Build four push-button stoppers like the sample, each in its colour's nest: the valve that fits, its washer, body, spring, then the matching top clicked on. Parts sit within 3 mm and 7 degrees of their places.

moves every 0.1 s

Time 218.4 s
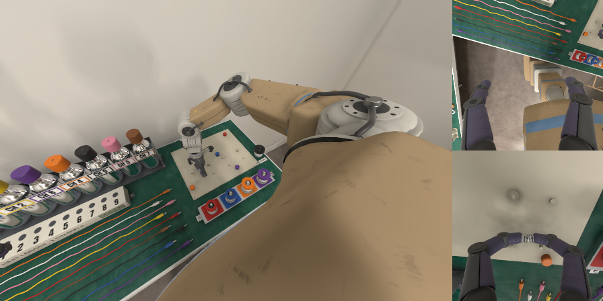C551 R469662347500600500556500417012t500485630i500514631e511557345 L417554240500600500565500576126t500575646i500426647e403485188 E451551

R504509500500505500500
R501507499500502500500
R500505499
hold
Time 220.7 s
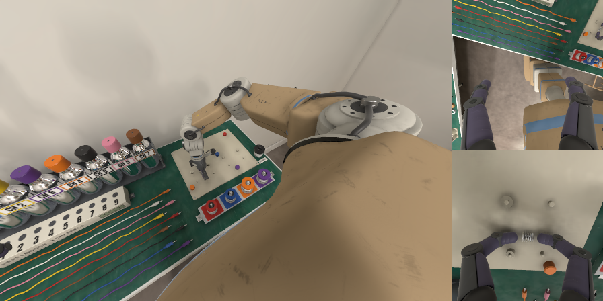C551 R470665347500600501553501415030t500476630i500523631e511559345 L417554240500600500565500576126t500575646i500426647e403485188 E451551

R501487499503491496500
R501490499504488495500
R501494498505485494500
R500497499506483493500
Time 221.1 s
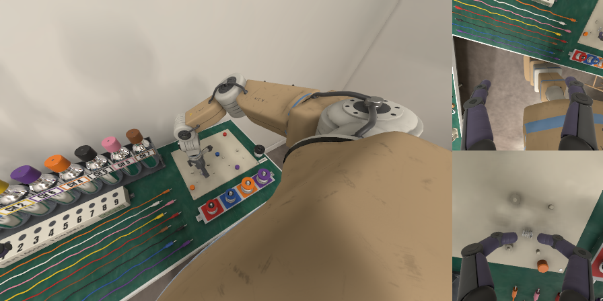C551 R470662347506600506564501423030t500476630i500523631e507556343 L417554240500600500565500576126t500575646i500426647e403485188 E451551

R500498498507483493500
R501498498507483494500
R501498498508483495500
R501499499508483495500
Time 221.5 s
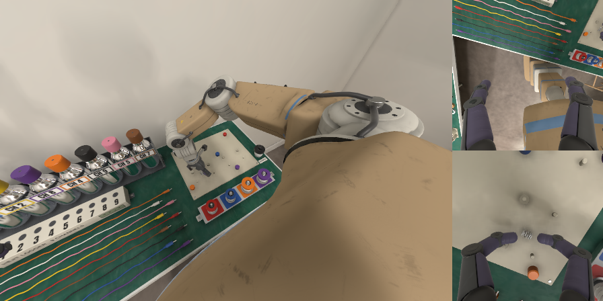C551 R470661347512597519583501445030t500476630i500523631e501556339 L417554240500600500565500576126t500575646i500426647e403485188 E451551

R501499499508484495500
R501499499508483496500e492505492
R501498498509483497500e496508494
R502498499509483497500
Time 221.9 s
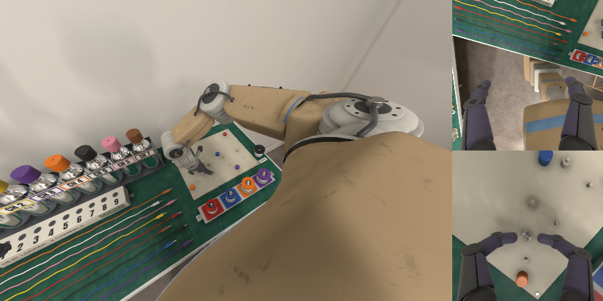C551 R470661348512593534594500467030t500476630i500523631e498557336 L417554240500600500565500576126t500575646i500426647e403485188 E451551

R501499499509483498500
R501499498509484498500
R502499498509484499500e500509497
R502499499509483499500
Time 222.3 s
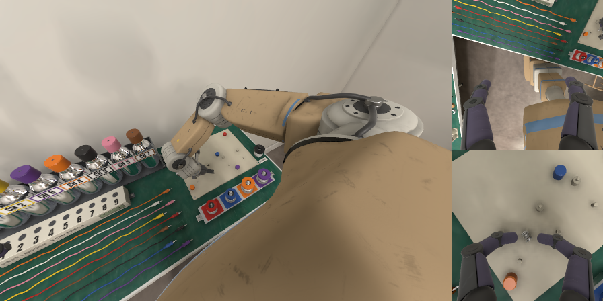C551 R470661348505588546599500488030t500476630i500523631e496559334 L417554240500600500565500576126t500575646i500426647e403485188 E451551

R502499500509483500500
R501499500510483501500e504509499
R501500499510483501500e508513501
R502501499509483502500e512514503
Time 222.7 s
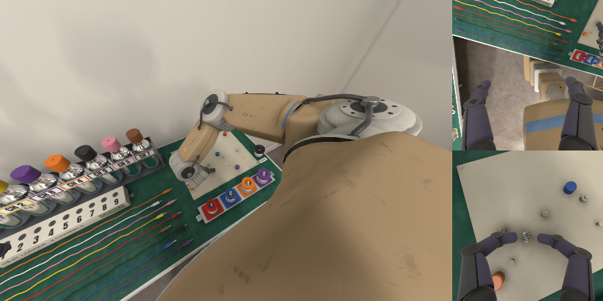C551 R470661348490580559599500516030t500476630i500523631e498563334 L417554240500600500565500576126t500575646i500426647e403485188 E451551

R501502499509483503500e515514506
R501502499509483503500e516513507
R501502499509483503500e515508508
R501501499508485504500e510502507
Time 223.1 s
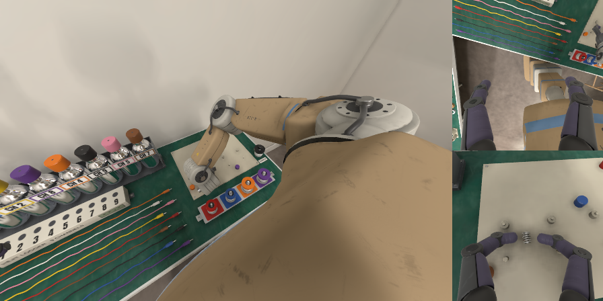C551 R470662348475573563593500537030t500476630i500523631e504568337 L417554240500600500565500576126t500575646i500426647e403484188 E451551

R501500499505489503500
R502501499503492502500e499496502
R501500499502495501500
R501499499501498501500
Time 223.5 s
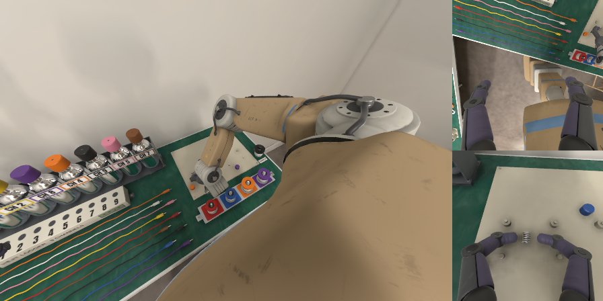C551 R469663348462567564586500551030t500476630i500523631e505567338 L417554240500600500565500576126t500575646i500426647e403484188 E451551

hold
R501499499
hold
hold
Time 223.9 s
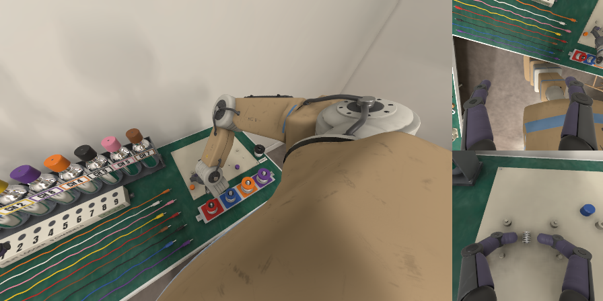C551 R469663348462567564586500551030t500476630i500523631e505567338 L417554240500600500565500576126t500575646i500426647e403484188 E451551

hold
R500503499t500507500i500494500e502503499
R499506499t500502499i500498499e502505498
R500504499t500503499i500496498e502503499
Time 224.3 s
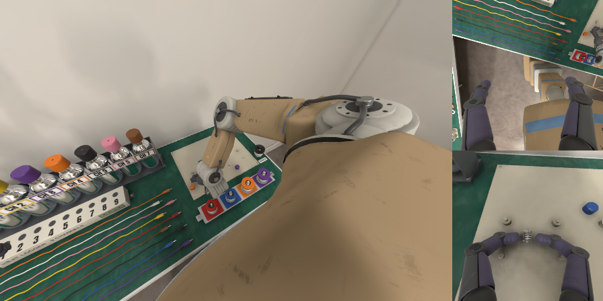C551 R469664348462567564586500551023t500480630i500520631e506568337 L417554240500600500565500576126t500575646i500426647e403485188 E451551

Rt500508500i500495500e502501501
Ri500496501
Rt500502500i500496501
Rt500501500i500495500
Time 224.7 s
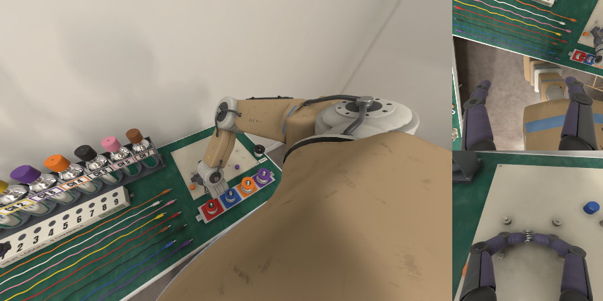C551 R469665348462567564586500551013t500486630i500516631e507569338 L417554240500600500565500576126t500575646i500426647e403485188 E451551

R500498499t500498500i500498499
R500494499t500501499i500496498
R501488499498500499500i500498498
R501480500492502497500t500503499i500497499e518485519
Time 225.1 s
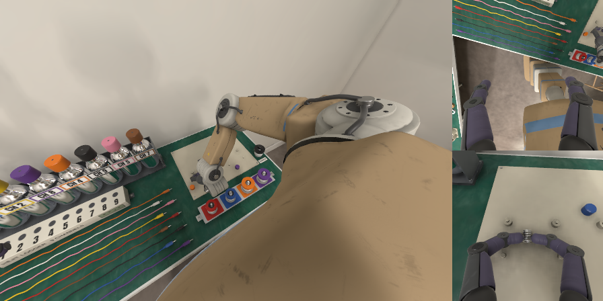C551 R469662348463569562586500551011t500485630i500513630e507567339 L417554240500600500565500576126t500575646i500426647e403485188 E451551

R500473500486504496500e527479526
R500470499482505495500i500497499
R501470497482505495500i500496498
R502471494482505495500t500503498i500495498
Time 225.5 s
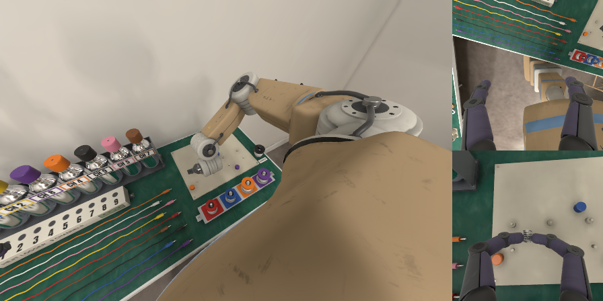C551 R469650346472585545589507544010t500486630i500513630e517558348 L417554240500600500565500576126t500575646i500426647e403485188 E451551

R504473490481505494500
R506477485481505494500t500504497i500494497
R507482481481505494500i500493497
R508489478481505494500
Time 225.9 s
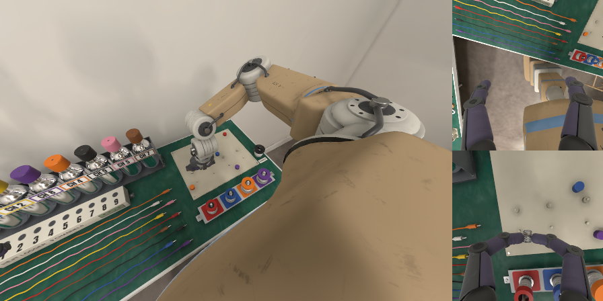C551 R472643341480595525592510537010t500486629i500513630e522549352 L417554240500600500565500576126t500575646i500426647e403485188 E451551

R508494476481505494500t500505498i500492497
R509497475481506494500
R509498475482506494500
R509499475482505495500
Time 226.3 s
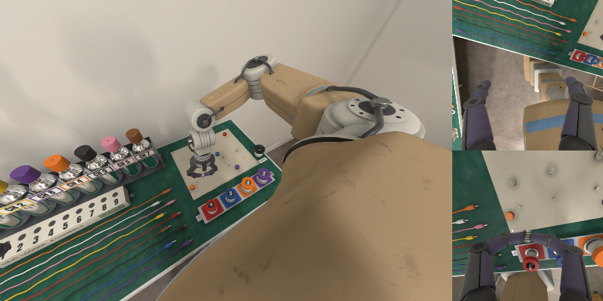C551 R476642329490599497596511525010t500486630i500513631e525548353 L417554240500600500565500576126t500575646i500426647e403485188 E451551

R509499475481505495500
R510499476481505495500
R509499476481504494500
R509500475481505494500
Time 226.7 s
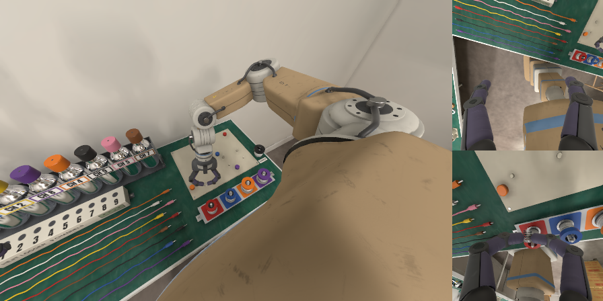C551 R479642319496596473598509517010t500486630i500513631e528550353 L417554240500600500565500576126t500575646i500426647e403485188 E451551

R509500475481505495500
R510500475481505495500
R510501476482505495500
R509504476482505495500
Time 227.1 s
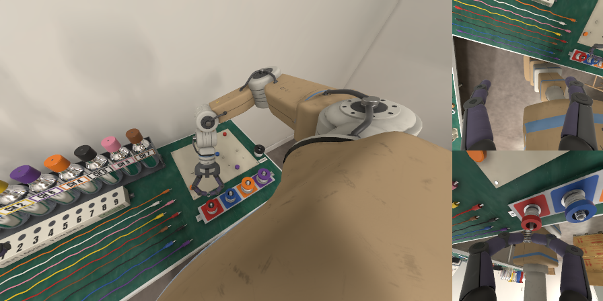C551 R483642307500584446600504506010t500486630i500513631e530555353 L417554240500600500565500576126t500575646i500426647e403485188 E451551

R508506477482505495500
R506507484488503496500
R503507492494501498500
R502504497
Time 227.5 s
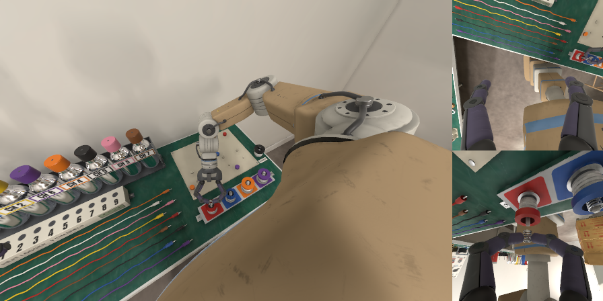C551 R485645301502575434600500502010t500486630i500513631e530561351 L417554240500600500565500576126t500575646i500426647e403485188 E451551

R501501499
hold
hold
R500502500
R500505501
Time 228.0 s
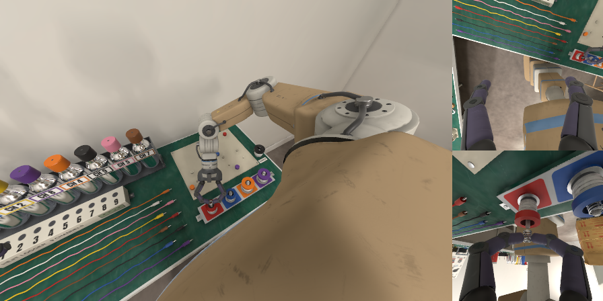C551 R485647302502575434600500502010t500486630i500513631e529561351 L417554240500600500565500576126t500575646i500426647e403485188 E451551

R501507500
R501508499
R500507499
R500505499
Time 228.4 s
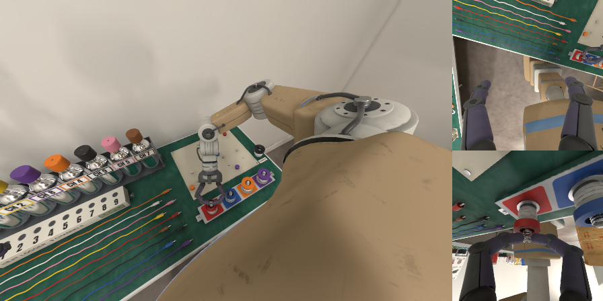C551 R485650302502575433600500502010t500486630i500513631e528563350 L417554240500600500565500576126t500575646i500426647e403485188 E451551

hold
hold
hold
Rt500503499i500496498
R500498499t500499500i500499500
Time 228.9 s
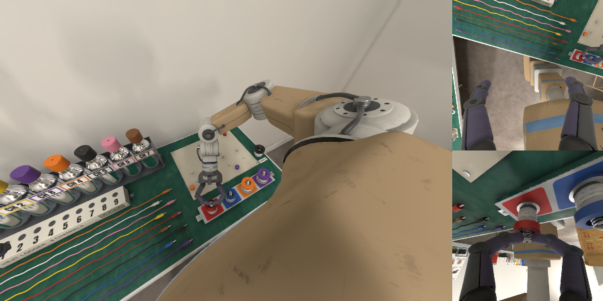C551 R485651302502575434600500502010t500486630i500513631e528564350 L417554240500600500565500576126t500575646i500426647e403485188 E451551

R500497499t500498500i500502500
R500496500t500496500i500504500
R495493505502501500500t500490500i500511499e495492502
R489489510505501500500t500488500i500513500
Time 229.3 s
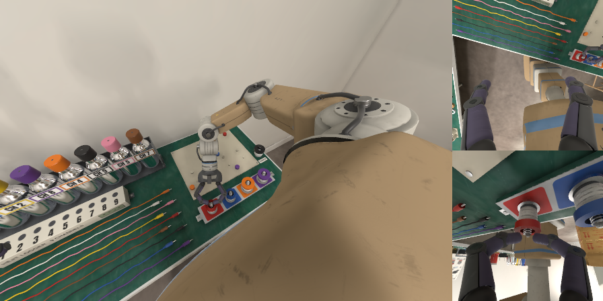C551 R484649303501575434600500502019t500481630i500517631e528562350 L417554240500600500565500576126t500575646i500426647e403485188 E451551

R482490517511500500500i500510500
R477494522515500500500t500496500
R474496524518500501500
R474497524519500501500
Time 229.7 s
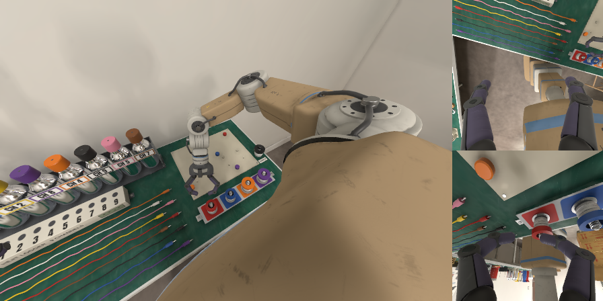C551 R477647311501585447600500502038t500472630i500527631e521556350 L417554240500600500565500576126t500575646i500426647e403484188 E451551

R475500524519500501500
R476505523519500500500
R477512521519500500500
R480518518519500501500
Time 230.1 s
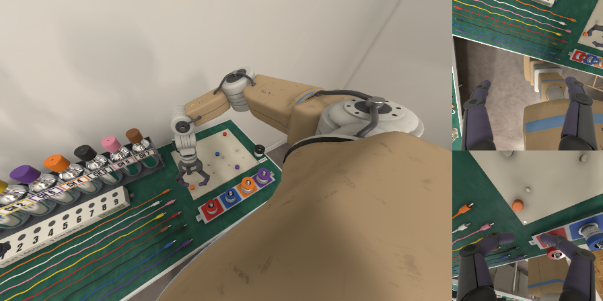C551 R465650323501597475600500502038t500472630i500527631e510554346 L417554240500600500565500576126t500575646i500426647e403484188 E451551

R486523512519500501500
R492525506518500501500
R497521501513500501500
R500512499
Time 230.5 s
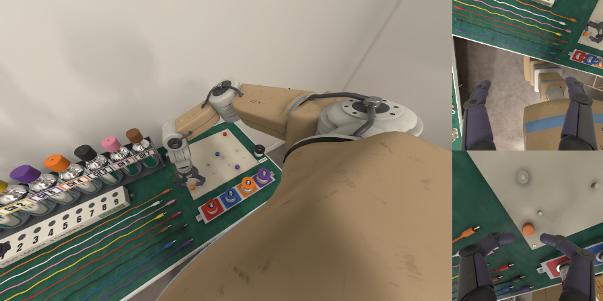C551 R460659328500600497600500502038t500472630i500527631e503558340 L417554240500600500565500576126t500575646i500426647e404484188 E451551

R502505499502500500500
hold
hold
R501499499
R501500499t500507500i500494500
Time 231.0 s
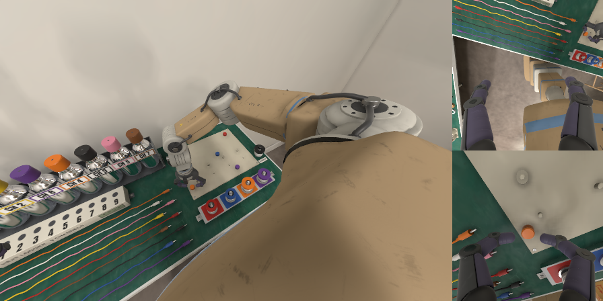C551 R460662328500600500600500502038t500472630i500527631e502559339 L417554240500600500565500576126t500575646i500426647e404484188 E451551

R501506499t500513500i500488500
R501511499t500512500i500488500
R501509499t500508500i500489500
Rt500494499i500499499
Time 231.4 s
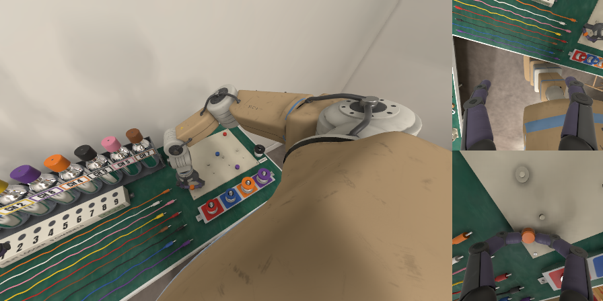C551 R460665328500600500600500502019t500483631i500519632e502562338 L417554240500600500565500576126t500575646i500426647e404484188 E451551

Rt500498497i500492495
Rt500504495i500486491
Rt500510495i500484491
R501497500i500487493
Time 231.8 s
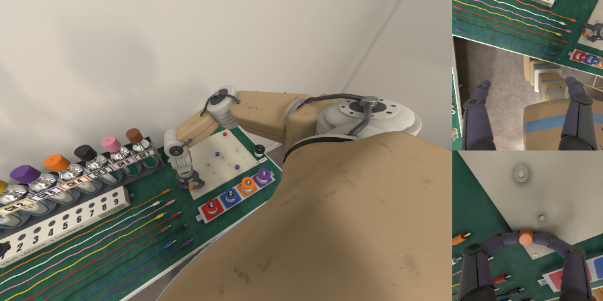C551 R461666327500600500600500502018t500480629i500515629e502562338 L417554240500600500565500576126t500575646i500426647e404484188 E451551

R501493500t500512495i500485493
R502487500i500484492
R504477499
R509469499i500483491
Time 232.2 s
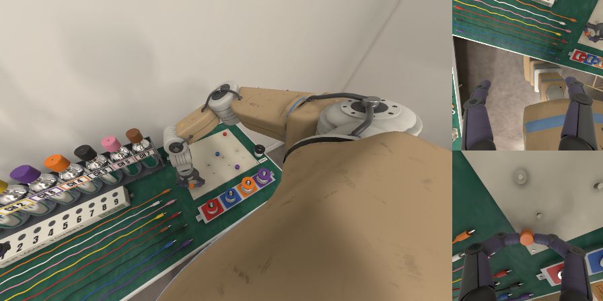C551 R461662328500600500600500502017t500482629i500515630e503559340 L417554240500600500565500576126t500575646i500426647e404484188 E451551

R522464499
R535465499
R546472499
R553482499
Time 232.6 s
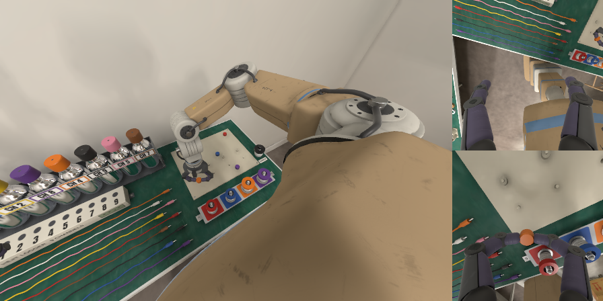C551 R471648327499600500600501502017t500482629i500515630e515550349 L417554240500600500565500576126t500575646i500426647e404484188 E451551

R556491499e541492516
R557496499
R556498498500500499500
R556499498
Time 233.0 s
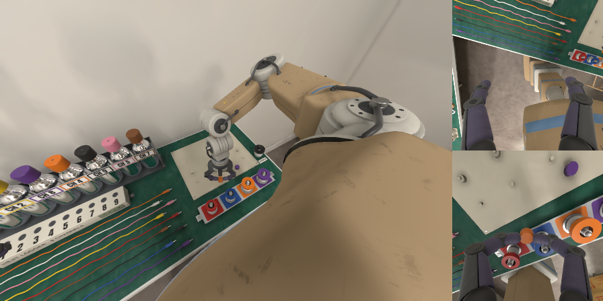C551 R497645327499600500600501502017t500482629i500515630e534549355 L417554240500600500565500576126t500575646i500426647e403485188 E451551

R555500498
R554500498
R544501499
R534502499
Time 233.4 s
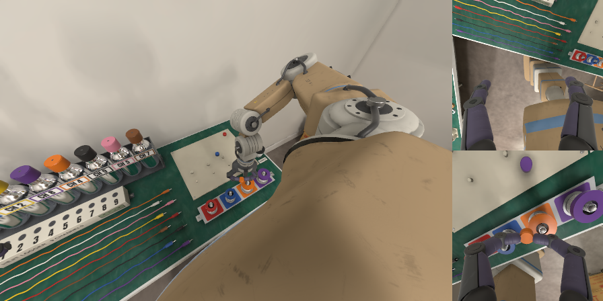C551 R519646327499600500600501502017t500481629i500515630e555548355 L417554240500600500565500576126t500575646i500426647e403485188 E451551

R521504499
R510505499
R503503499
hold
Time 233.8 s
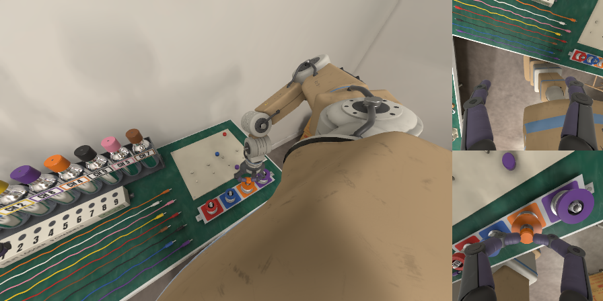C551 R524648327500600500600500502017t500481629i500515630e562549353 L417554241500600500565500576126t500575646i500426647e403485188 E451551

hold
hold
R501499498t500518490i500473482
R501501498t500524483i500465470
R501502498t500525482i500465469
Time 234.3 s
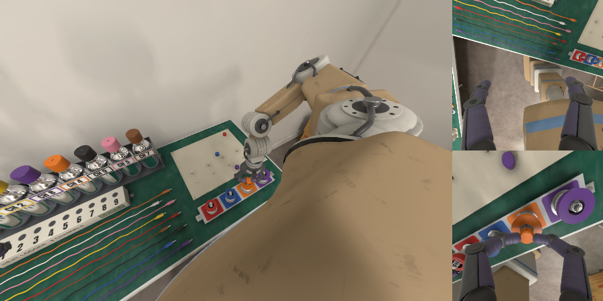C551 R525648327500600500600500502016t500482630i500515630e562549353 L417554241500600500565500576126t500575646i500426647e403485188 E451551

R501504498t500526482i500463468
R501505499t500526481
R500505499
R501508499
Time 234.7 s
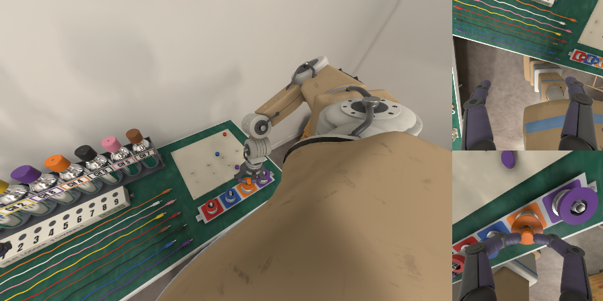C551 R525649327500600500600500502017t500482629i500516630e562550354 L417554241500600500565500576126t500575646i500426647e403485188 E451551

R501509499
hold
hold
R501501499
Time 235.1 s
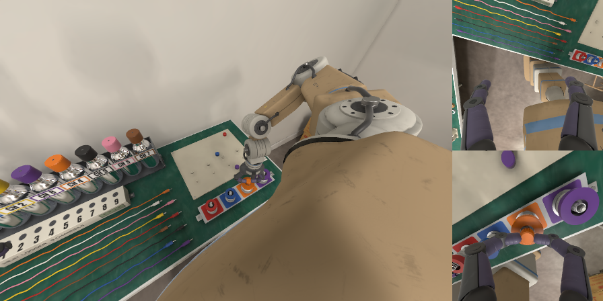C551 R525650327500600500600500502017t500482629i500516630e562550354 L417554241500600500565500576126t500575646i500426647e403485189 E451551

R501496499
R500496499
R500496499
Rt500523483i500464469
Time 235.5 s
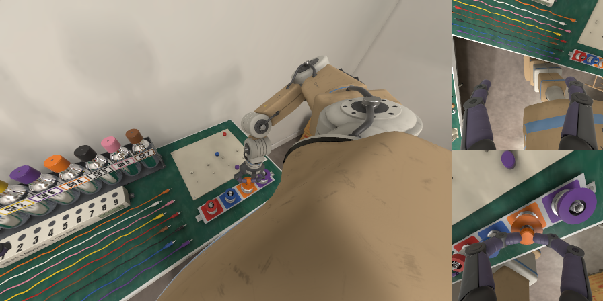C551 R525649326500600500600500502016t500483630i500515631e562550353 L417554241500600500565500576126t500575646i500426647e403485188 E451551

Rt500522484i500466471
Rt500521485i500467473
R500499499t500516490i500474482
R500500499t500506497i500489495
R500501498t500499500i500501500
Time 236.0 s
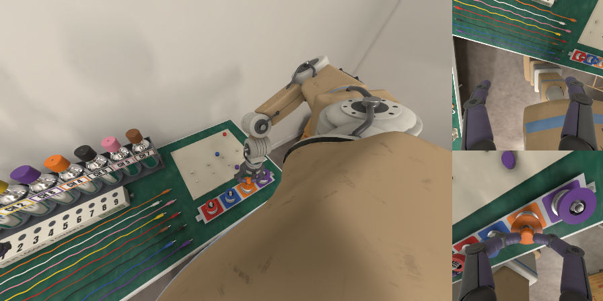C551 R525649327500600500600500502016t500482630i500515631e562550353 L417554241500600500565500576126t500575646i500426647e403485188 E451551

Rt500497499i500503500
Rt500495499i500505500
R501499499t500489500i500513500
R500496500i500511499
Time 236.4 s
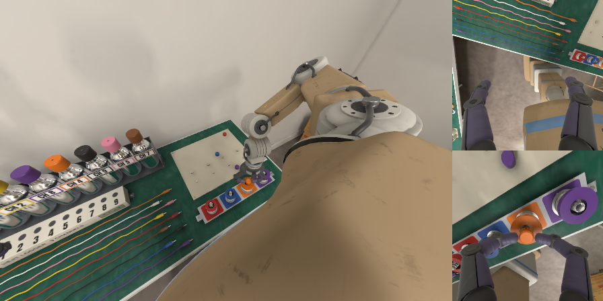C551 R525649326500600500600500502025t500478629i500519631e561550353 L417554241500600500565500576126t500575646i500426647e403485188 E451551

R496490505500499500500t500496500i500507499
R491485511501498500500t500501500i500501499
R483487522502496500500e491489504
R475491532502495500500e486490505
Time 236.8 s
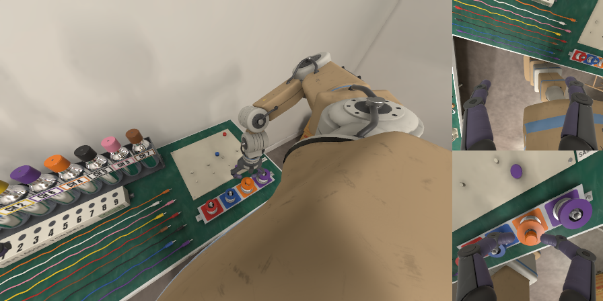C551 R521645332500600501600500505039t500472630i500527630e560547354 L417554241500600500565500576126t500575646i500426647e403485188 E451551

R471495538502494500500e483492505
R472497538502494501500e481495503
R472497538503493501500
R472498538503493501500
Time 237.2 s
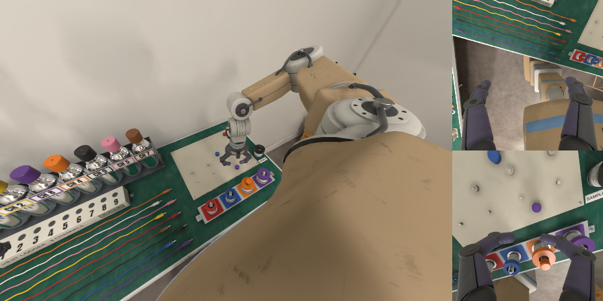C551 R510644346499600503599501513038t500472630i500527630e553544356 L417554241500600500565500576126t500575646i500426647e403485188 E451551

R472498537503494501500
R472499537503494501500
R473502536503494500500
R474508535503494500500
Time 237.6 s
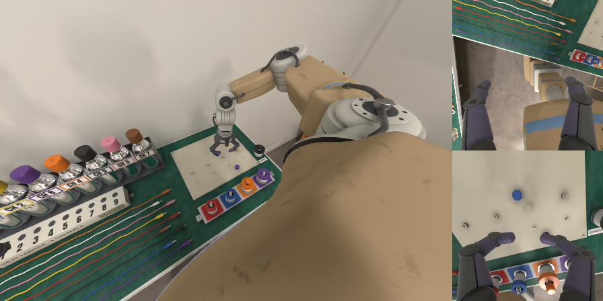C551 R497644365498600506597500523038t500472630i500527630e543544356 L417554240500600500565500576126t500575646i500426647e403484188 E451551

R476519531503494501500
R481528526503494501500
R489531516504494501500
R495529508504494501500
